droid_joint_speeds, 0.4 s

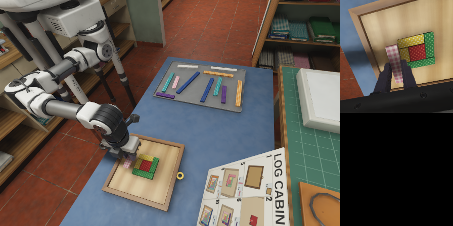R joints 88 95 -86 101 -85 93 -92, 647 -307 79, 0 0 -100, 96 27 0, 20. Torso joints 592. Base. Camera 958 -429 638, -40 50 -77, 84 54 -9

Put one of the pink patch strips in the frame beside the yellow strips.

[0.00, -0.02, -0.02, 0.00, -0.02, -0.02, 0.00, 1.00, 0.000, 0.000, 0.000, 0.000]
